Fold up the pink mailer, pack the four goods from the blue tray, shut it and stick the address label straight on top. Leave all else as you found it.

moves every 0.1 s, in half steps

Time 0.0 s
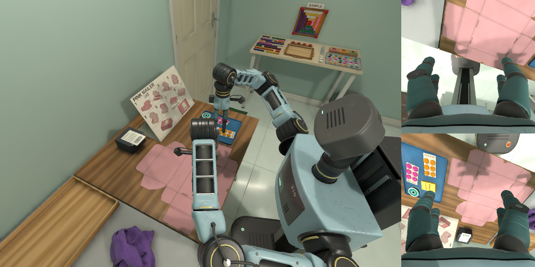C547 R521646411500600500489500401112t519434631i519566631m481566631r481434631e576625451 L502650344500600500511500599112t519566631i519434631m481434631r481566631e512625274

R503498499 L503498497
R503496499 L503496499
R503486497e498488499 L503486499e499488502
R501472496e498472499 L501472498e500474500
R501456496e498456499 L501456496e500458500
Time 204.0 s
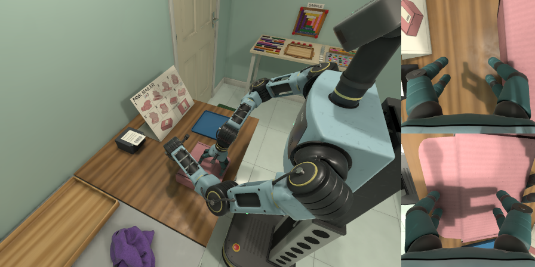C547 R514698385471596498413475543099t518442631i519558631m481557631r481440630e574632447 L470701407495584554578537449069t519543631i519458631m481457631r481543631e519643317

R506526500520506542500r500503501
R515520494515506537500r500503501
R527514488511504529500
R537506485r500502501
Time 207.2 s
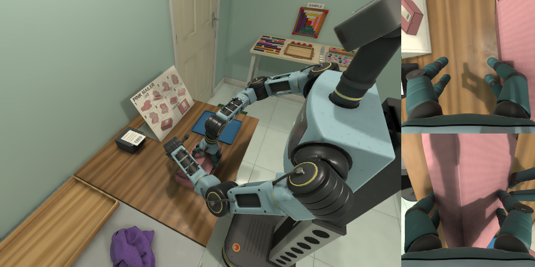C547 R505692389485599493411490545100t518443631i519559631m481563630r481442631e568628445 L470700406495584553579536450068t518541631i519458631m481457631r481541631e519643317

R478510510490500484500t501505501i500498501m500491502r500506501
Ri500497501m500491502 Lt500504499
R497504501m500490503 Lr500505499
Rt500502501m500490503r500503501
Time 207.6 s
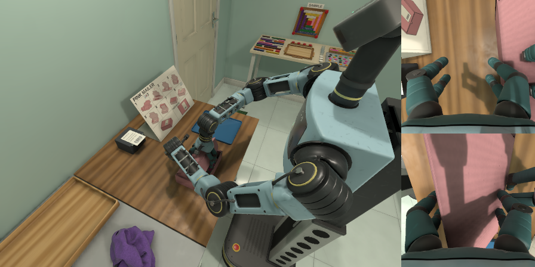C547 R502693391491599489410496544097t519445632i519558631m481561630r481445631e566628443 L470700406495584553579536450069t518542631i519458631m481457631r481543631e519643317

Rm500490503 Lt500504500
Rt500501500i500498500m500490503r500502500
Rt500501500i500498500m500490503r500502500 L491494482t500488500i500512500m500512500r500489500
Rm500489503r500501500 L465480455500498500500r500488500
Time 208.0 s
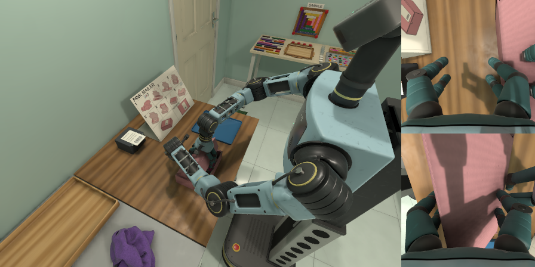C547 R502692391490599490411496545096t519445632i519557631m481560630r481444631e566628443 L470700406495585553579536450065t518541631i519460631m481459631r481541631e519643316

Rt500501500 L451462431503494497500t500488500i500512500m500512500r500488500
Rt499500500m500488503 L457448420510492489500t500488500i500512500m500512500r500488500
Rr500501500 L483442423515490480500t500495499i500508499m500507499r500493499
Rm500488503 L512438432521488473500t500484495i500525492m500525492r500475493e504514423
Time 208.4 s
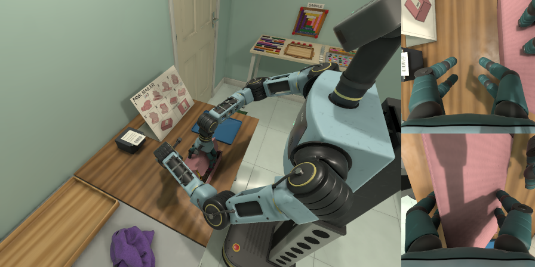C547 R501692391490599490411496545097t518444631i519557631m481559630r481443631e566628443 L463693394497583556582534455035t518525631i519474631m481474631r481527631e517644307

Rt501500500m500487503r500501501 L532438441523488468500t500497500i500503500m500504500r500496500
Rt501500500 L543438447524486466500t500497500i500505499m500505499r500495499
Rm500487503 L549442449525486464500t500504503i500492503m500493503r500507503
L551446449524488466500m500495502r500504502
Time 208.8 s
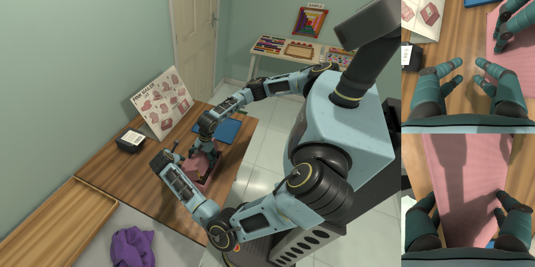C547 R501692391490599490411496545098t519442631i519557631m481559631r481442631e566628443 L469683385506574567591524465022t518520630i519482629m481482629r481519629e521647295

Ri500500501m500486503 L552458452520490471500t500502501
Ri500501500 L551476460515494480500
Rt500501500 L551492468
Rm500485503r500503500 L548504476
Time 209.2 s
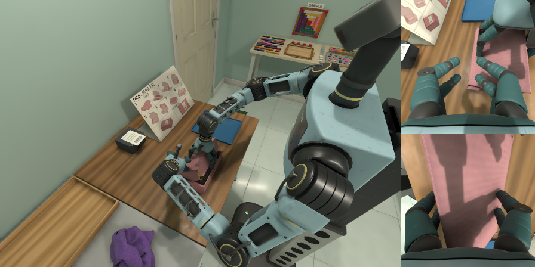C547 R501692391490599490411496545099t519442631i519557631m481559631r481442631e566628443 L478678378511566574595515472028t518522631i519478631m481478631r481522631e527650286

L540510482
L532514485501500498500
L525516489
Rm500484504r500503501 L520518492
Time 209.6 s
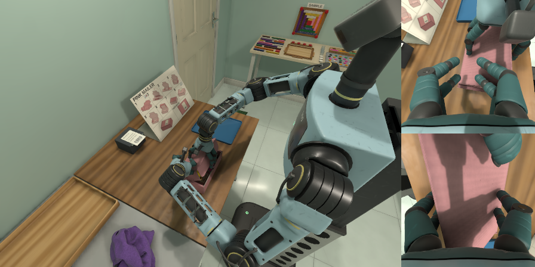C547 R501693391490599490411496545100t519442631i519558631m481558631r481442631e566628443 L483680375512566574595514472029t518522631i519478631m481478631r481521631e532652281

Rt500502501 L517518493r500502500
Rm500486503 L515518494r500503500
R504506499499498497500t500503501r500504501 L515516494r500504500
R505508497499498502500m500489502 L513516494r500505501
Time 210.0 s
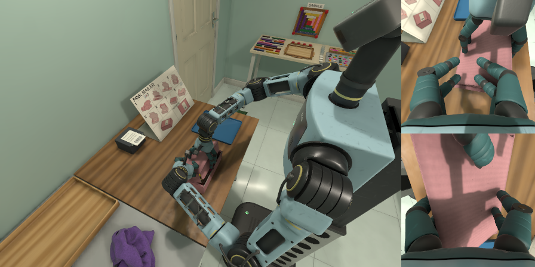C547 R501693391491599490411496545100t519442631i519558631m481554633r481442631e566628443 L485683374512566575595514472029t518522631i519478631m481478631r481520630e534652280

R505510497503498505500m500490501e501498503 L513516494
R508512496502498507500t499503500m500491501r500505501 L513516494r500506502
R509512497502500507500m500493501 L510518495r500506502
R510510495501500504500m500493500 L510520495r500507502
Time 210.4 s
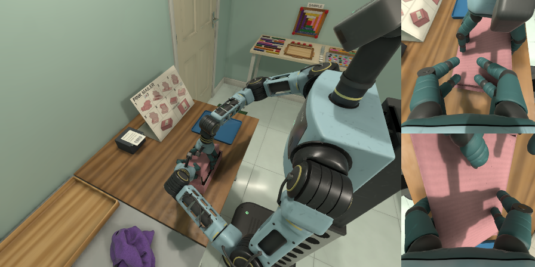C547 R502695390487599491410492544099t518442631i519558631m481553632r481442631e567628444 L487685373512566575595514472029t518522631i519478631m481478631r481520630e535653279

R510510495500500500500m500494501 L512522496r500508502
R510506495496498492500m500494501 L512524496
R515502494494498487500t501503501m500494501 L512526496r500509502
R520496492m500494501 L509526497r500510502
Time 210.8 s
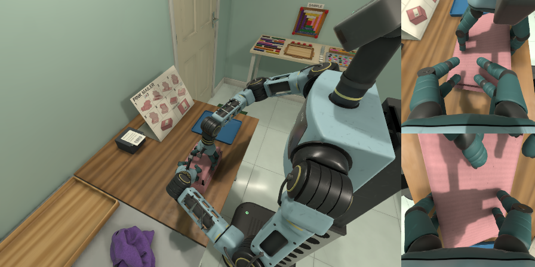C547 R504696390488599491410494543099t518443631i519558631m481556632r481442631e567628444 L488688373512565575595514472029t518522631i519478631m481478631r481519630e537653279

R523490489497500495500r500505501 L508526496
R527480488501502503500m500496500 L507524498r500510501
R527470490504502508500t500499500m500503499r500499500 L507520498r500508501
R522460490505502510500t500498499m500506499r500497499 L507518498r500506501
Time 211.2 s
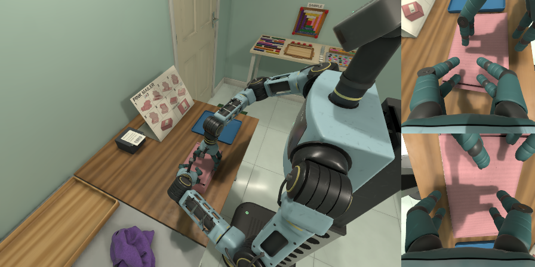C547 R507693388489599490410494544096t519445632i519558631m481551632r481446632e569628445 L489693372512566575595514472029t518522631i519478631m481478631r481525631e538653279

R515462494t500498499m500506499r500496499 L504514499
R508476496503500505500 L504512499r500504501
Rt500499500 L502508501r500503501
hold
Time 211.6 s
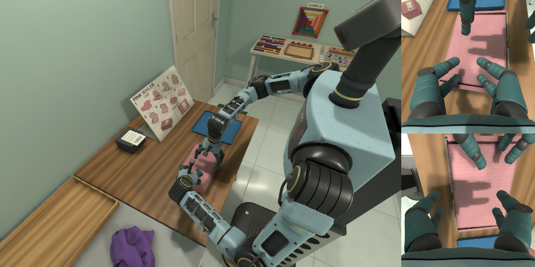C547 R509689387485599492411490544098t519443631i519558631m481556631r481443631e569627447 L490694372512566575595514472029t518522631i519478631m481478631r481526632e539654279

R502498501 Lr500502500
Lr500501500
hold
Lr500501501
Lr500500501
hold
R500500500 Lr500499501
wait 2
R500498525501500498500t500506500i500494500m500495500r500506500 L488464498497498508500r500499500
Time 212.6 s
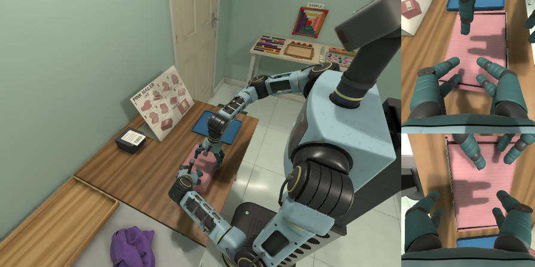C547 R509689387485599492411490544099t519443631i519558631m481557631r481443631e569627447 L490694372513566574595513472029t518522631i519478631m481478631r481524632e538654279

R503498549502500494500t500512500i500488500m500488500r500512500 L473430499492498512500r500498500
R504496571504500493500t500512500i500488500r500512500 L455420515484496522500
R506496578504500493500t500512500i500488500m500489500r500512500e518478533 L443440532475494530500
R506494578504500493500t500512500i500488500m500489500r500512500 L434464546472492535500
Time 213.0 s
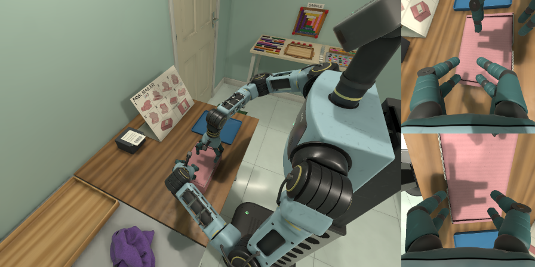C547 R509688396488599494410492543073t519456631i519545631m481545631r481455631e572625451 L483685374505572569594520472029t518522631i519478631m481478631r481523632e533652280

R504494577504498493500t500512500i500488500m500489500r500512500 L431474551468490538500
R504494577504498493500t500512500i500488500m500489500r500512500 L430478553468490538500
R504496577504498493500t500512500i500488500m500488500r500512500 L430478553468490540500
R504496577505500491500t500512500i500488500m500488500r500512500 L430480553468490540500
